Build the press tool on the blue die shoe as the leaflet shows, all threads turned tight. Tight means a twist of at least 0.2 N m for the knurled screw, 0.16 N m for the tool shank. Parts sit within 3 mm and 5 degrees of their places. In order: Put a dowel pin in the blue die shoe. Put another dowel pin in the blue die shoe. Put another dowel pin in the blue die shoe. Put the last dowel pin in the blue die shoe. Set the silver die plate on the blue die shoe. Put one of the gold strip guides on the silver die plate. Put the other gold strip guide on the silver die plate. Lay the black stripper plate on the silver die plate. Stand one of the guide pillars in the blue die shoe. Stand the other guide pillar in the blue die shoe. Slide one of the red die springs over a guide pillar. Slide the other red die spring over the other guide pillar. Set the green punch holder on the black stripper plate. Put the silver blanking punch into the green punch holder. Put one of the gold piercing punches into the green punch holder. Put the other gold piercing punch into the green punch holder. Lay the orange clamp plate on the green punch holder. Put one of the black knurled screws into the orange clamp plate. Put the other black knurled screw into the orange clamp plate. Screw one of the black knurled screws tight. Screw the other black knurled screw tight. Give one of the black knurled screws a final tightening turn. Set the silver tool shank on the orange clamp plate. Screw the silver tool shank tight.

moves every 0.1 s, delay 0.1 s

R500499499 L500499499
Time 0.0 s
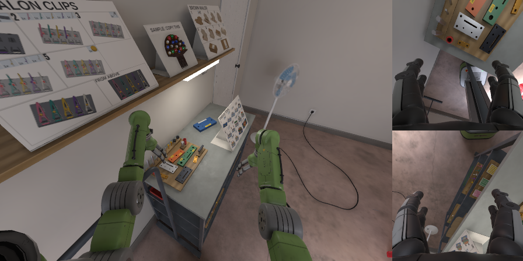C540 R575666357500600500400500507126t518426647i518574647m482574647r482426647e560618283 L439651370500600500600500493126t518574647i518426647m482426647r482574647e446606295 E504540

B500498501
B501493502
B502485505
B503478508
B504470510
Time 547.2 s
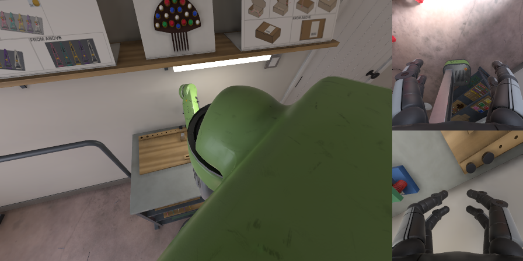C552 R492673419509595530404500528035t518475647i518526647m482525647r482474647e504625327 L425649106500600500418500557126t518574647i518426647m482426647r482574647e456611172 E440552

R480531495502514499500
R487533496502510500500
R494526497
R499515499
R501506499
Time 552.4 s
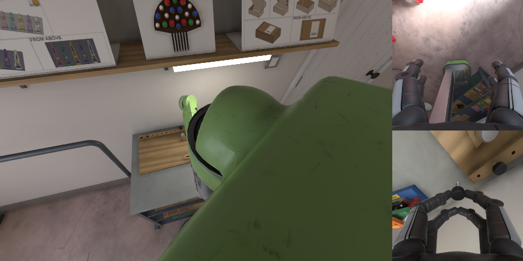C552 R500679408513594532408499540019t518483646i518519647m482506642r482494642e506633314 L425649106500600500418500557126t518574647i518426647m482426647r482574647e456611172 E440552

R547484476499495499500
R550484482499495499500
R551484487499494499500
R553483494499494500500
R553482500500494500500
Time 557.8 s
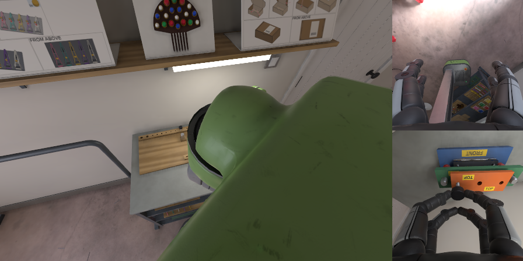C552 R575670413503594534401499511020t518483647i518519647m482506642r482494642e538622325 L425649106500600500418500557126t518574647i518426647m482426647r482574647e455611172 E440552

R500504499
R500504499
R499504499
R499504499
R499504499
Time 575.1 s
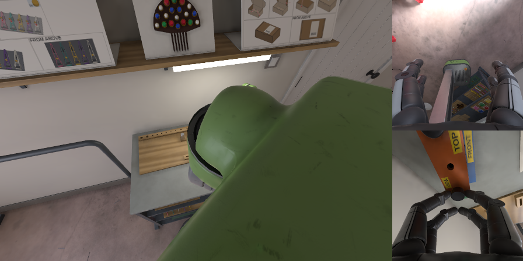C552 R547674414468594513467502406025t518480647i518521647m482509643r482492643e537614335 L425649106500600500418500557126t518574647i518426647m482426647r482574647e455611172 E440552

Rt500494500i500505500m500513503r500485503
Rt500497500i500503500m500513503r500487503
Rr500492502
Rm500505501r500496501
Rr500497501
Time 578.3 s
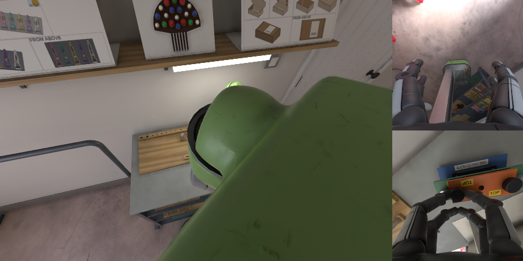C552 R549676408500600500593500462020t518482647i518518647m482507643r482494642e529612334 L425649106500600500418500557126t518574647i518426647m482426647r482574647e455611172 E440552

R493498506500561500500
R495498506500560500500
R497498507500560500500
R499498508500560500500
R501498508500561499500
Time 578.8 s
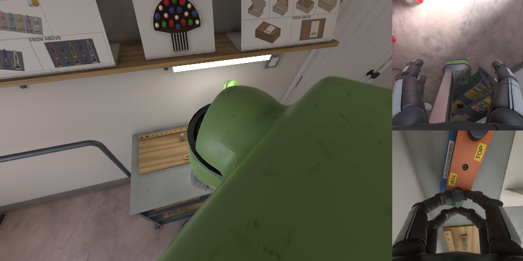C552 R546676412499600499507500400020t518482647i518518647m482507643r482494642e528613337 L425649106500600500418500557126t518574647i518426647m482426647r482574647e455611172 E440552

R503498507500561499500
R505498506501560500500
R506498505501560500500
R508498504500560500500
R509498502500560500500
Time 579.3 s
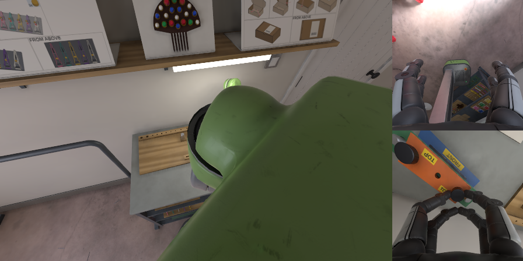C552 R548676416500600500413500450020t518482647i518518647m482507643r482494642e529611341 L425649106500600500418500557126t518574647i518426647m482426647r482574647e455611172 E440552

R509498500500560500500
R509498498500561500500
R509498496500561500500
R508498494500560500500
R506498492500560500500
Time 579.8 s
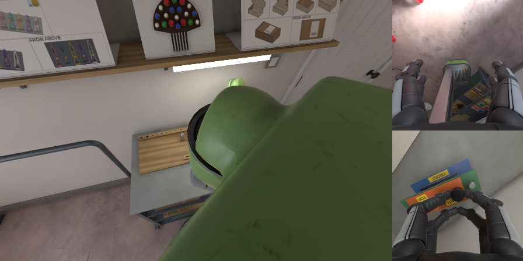C552 R553676416500600500417500556020t518482647i518518647m482507643r482494642e532611342 L425649106500600500418500557126t518574647i518426647m482426647r482574647e455611172 E440552

R505498491500560500500
R503498490500560500500
R501498490500560500500
R499498490500560500500
R497498490500560500500
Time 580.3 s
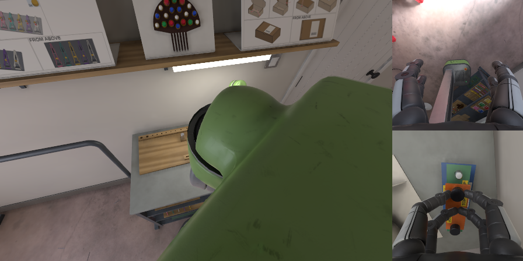C552 R555676411500600500514500599020t518482647i518518647m482507643r482494642e532616338 L425649106500600500418500557126t518574647i518426647m482426647r482574647e455611172 E440552

R496498492500547500500
R498498496500524500500
hold
hold
hold
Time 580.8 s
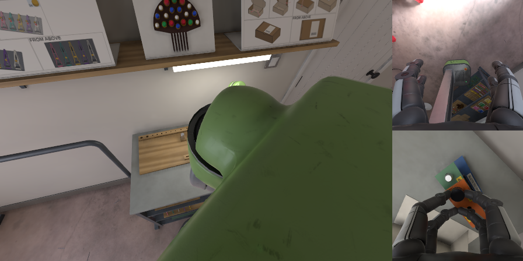C552 R554676409501600500563500578020t518483647i518518647m482507643r482494642e531618336 L425649106500600500418500557126t518574647i518426647m482426647r482574647e455611172 E440552

hold
R500497499
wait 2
Rt500507498i500490497m500497499r500503499
Rt500501500i500500501m500499500r500501500
Rt500499500i500501500m500501500r500499500
Rt500499500i500501500m500502500r500498500
Rt500498499i500502499m500503500r500498500
Rt500498499i500503499m500503500r500497500
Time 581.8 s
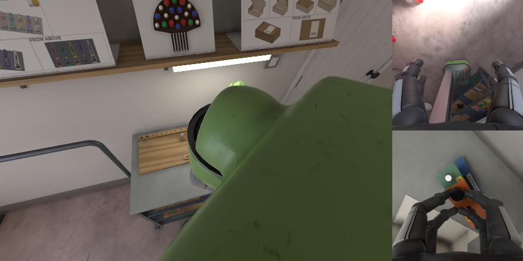C552 R554676410501600500563500578023t518480648i518520648m482508643r482493643e531618336 L425649106500600500418500557126t518574647i518426647m482426647r482574647e455611172 E440552

R500499499t500494499i500506499m500511502r500489502
Rt500496500i500504500m500512503r500487503
Rm500512503r500488503
Rr500492502
R501499500500487500500m500504501r500495501
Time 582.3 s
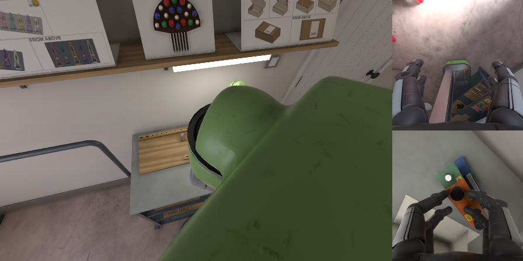C552 R554676410501600500563500578034t518475647i518525647m482521646r482480646e531618336 L425649106500600500418500557126t518574647i518426647m482426647r482574647e455611172 E440552

R503499503500463500500
R503499507500446500500
R502499509500440500500m500501500
R499499508500440501500m500501500
R497499508500440500500
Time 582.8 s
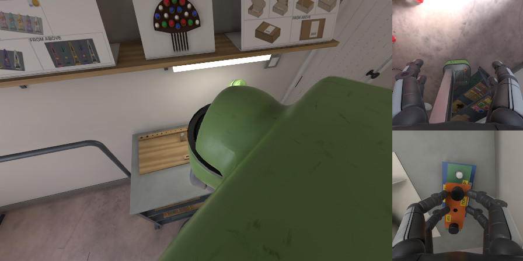C552 R555676413500600500488500599034t518475647i518525647m482524647r482476646e532615339 L425649106500600500418500557126t518574647i518426647m482426647r482574647e455611172 E440552

R495499507500440500500
R494498506500440500500
R493499504500440500500
R492498503501440500500
R491498501500440500500
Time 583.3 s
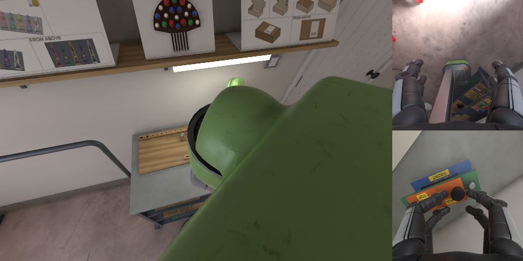C552 R552676416500600500410500543034t518475647i518525647m482524647r482476646e531610342 L425649106500600500418500557126t518574647i518426647m482426647r482574647e455611172 E440552

R491499498500440500500
R491499496500440500500
R492499494500440500500
R493499493500440500500
R494499492500440500500
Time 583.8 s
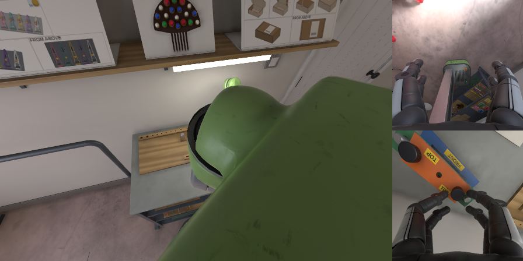C552 R547675415500600500429500430034t518475647i518525647m482524647r482476646e529611341 L425649106500600500418500557126t518574647i518426647m482426647r482574647e455611172 E440552

R496499491500440500500
R498499490500440500500
R500499490500440500500
R503499490500440500500
R505499491500440500500
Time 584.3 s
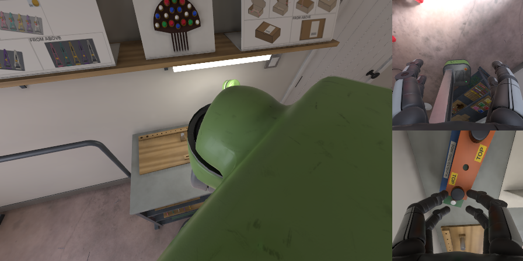C552 R546675411500600500532500405034t518475647i518525647m482524647r482476646e528613337 L425649106500600500418500557126t518574647i518426647m482426647r482574647e455611172 E440552

R506499492500440500500
R507500493500440500500
R508500495500440500500
R509499497500440500500
R509499499500440500500
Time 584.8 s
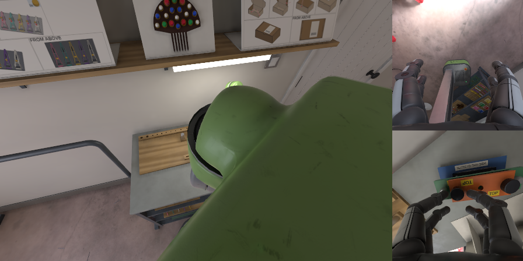C552 R549675408500600500597500476034t518475647i518525647m482524647r482476646e529612334 L425649106500600500418500557126t518574647i518426647m482426647r482574647e455611172 E440552

R507499501500453500500t500506500i500493500m500494500r500505501
R504499501500476500500t500512500i500488500m500489500r500510501
Rt500512500i500488500m500488500r500511500
Rt500504498i500494498m500495498r500505498
Rt500507496i500489495m500492496r500508496
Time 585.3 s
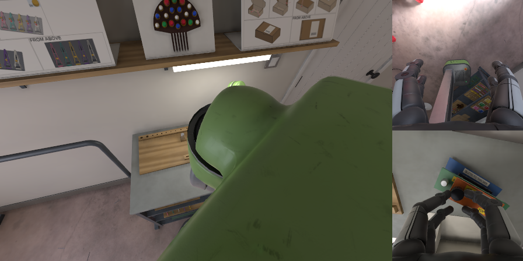C552 R552675408500600500592500540021t518482648i518519648m482514647r482485647e530609335 L425649106500600500418500557126t518574647i518426647m482426647r482574647e455611172 E440552

R500500499t500511494i500482491m500488494r500512494
R498499498500514500500r500511495
R494499498500537500500t500513495i500481492m500491496r500509496
R492498498500554500500i500482493m500495498r500506498
R491498500500560500500m500495498
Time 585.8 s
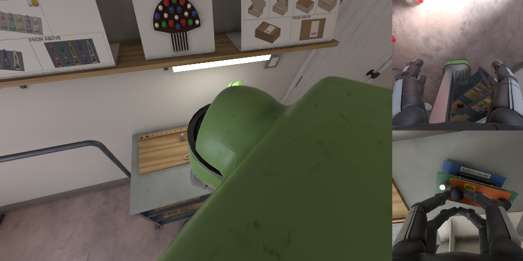C552 R550676408500600500600500505020t518482646i518518646m482506642r482493642e530610334 L425649106500600500418500557126t518574647i518426647m482426647r482574647e455611172 E440552

R491498502500560500500
R492498504500560500500
R493498506500560500500
R495498506500560499500
R497498507500560499500
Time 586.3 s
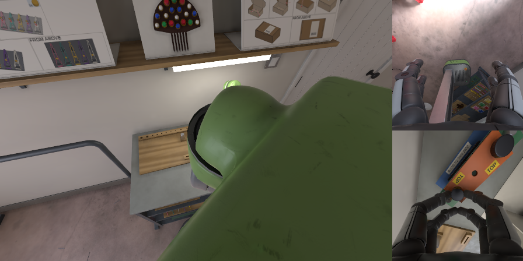C552 R546675410500600499549500413020t518482646i518518647m482506642r482494643e528613335 L425649106500600500418500557126t518574647i518426647m482426647r482574647e455611172 E440552

R499498508501561500500
R501498508501561500500
R503498508500560500500
R505498507500560500500
R506498505500560500500
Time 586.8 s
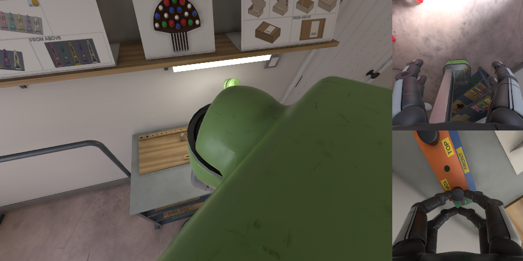C552 R547676415500600499443499418020t518482646i518518647m482506642r482494643e528612340 L425649106500600500418500557126t518574647i518426647m482426647r482574647e455611172 E440552

R507498504500560499500
R509498502500560499500
R509498500501560500500
R509498498501561500500
R509498496500561500500
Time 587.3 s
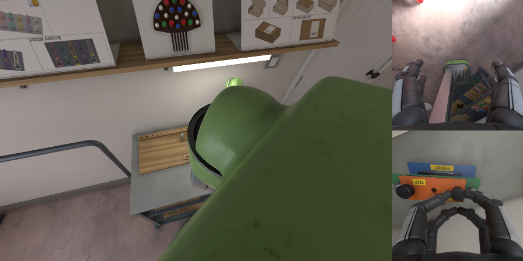C552 R551676417500600500401500515020t518482646i518518647m482506642r482494643e531610342 L425649106500600500418500557126t518574647i518426647m482426647r482574647e455611172 E440552

R508498494500560500500
R507498493500560500500
R505498491500560500500
R503498490500560500500
R501498490500560500500
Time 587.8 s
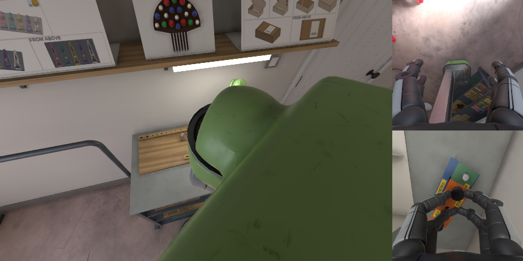C552 R555676413500600500470500595020t518482646i518518647m482506642r482494643e532613340 L425649106500600500418500557126t518574647i518426647m482426647r482574647e455611172 E440552

R499498490500561500500
R497498490500561500500
R497498492500547500500
R498498496500523501500
hold
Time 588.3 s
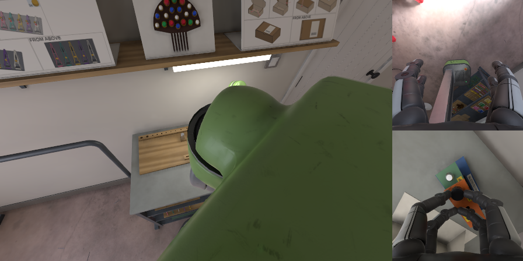C552 R554676409500600500562500579020t518482646i518518647m482506642r482494643e531618336 L425649106500600500418500557126t518574647i518426647m482426647r482574647e455611172 E440552

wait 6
Rt500507498i500490497m500497499r500503499
Rt500501500i500499500m500499500r500501500
Rt500499500i500501500m500501500r500499500
Rt500499500i500502500m500502500r500498500
Rt500498500i500502500m500502500r500498500
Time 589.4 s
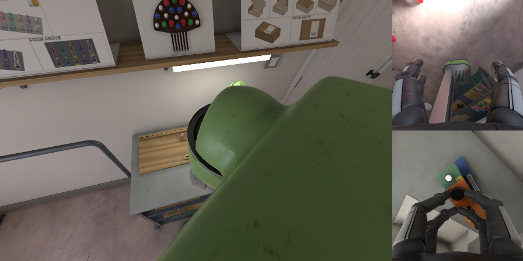C552 R554675410500600500563500578023t518481647i518519647m482507643r482493643e531618336 L425649106500600500418500557126t518574647i518426647m482426647r482574647e455611172 E440552

Rt500497500i500502500m500503500r500497500
Rt500494500i500505500m500511502r500489502
Rt500496500i500504500m500513503r500487503
Rt500498500m500512503r500488503
Rm500508502r500492502
R501499500500487500500i500500499
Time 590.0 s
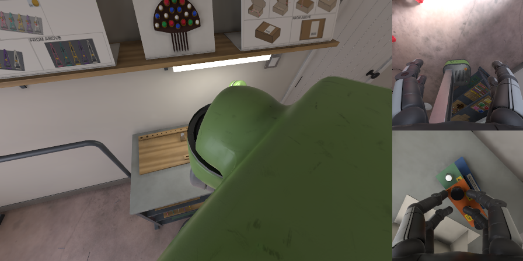C552 R554675410500600500563500578034t518475647i518525647m482519645r482480646e531618336 L425649106500600500418500557126t518574647i518426647m482426647r482574647e455611172 E440552

R503499504500463500500
R503499507500446500500m500502500r500498500
R502499508500441500500r500499500
R500499508501440500500
R497499508501440500500
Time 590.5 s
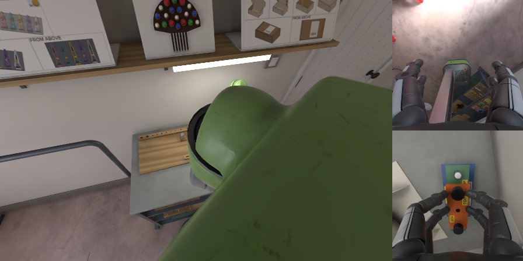C552 R555675412500600499499501600033t518475647i518524646m482524646r482476646e532614339 L425649106500600500418500557126t518574647i518426647m482426647r482574647e455611172 E440552

R495499507500440500500
R494498506500440500500
R493499504501440500500
R492499503501440500500
R491499501500440500500
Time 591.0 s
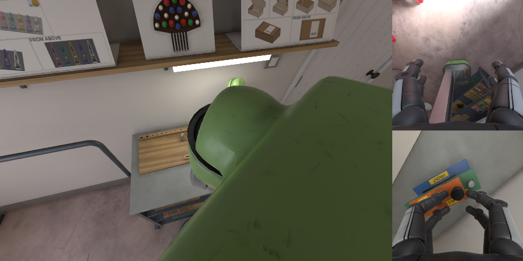C552 R552675416500600500410500544033t518475647i518524646m482525646r482476646e532610342 L425649106500600500418500557126t518574647i518426647m482426647r482574647e455611172 E440552

R490499498500440500500
R491499496500440500500
R492499494500440500500
R493499493500440500500
R494499492500440500500
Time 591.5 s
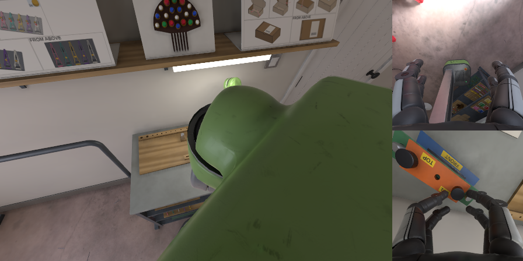C552 R548675416500600500421500438033t518475647i518524646m482525646r482476646e529611341 L425649106500600500418500557126t518574647i518426647m482426647r482574647e455611172 E440552

R496499491500440500500
R498499490500440500500
R500499490500440500500
R503499490500440500500
R504500491500440500500
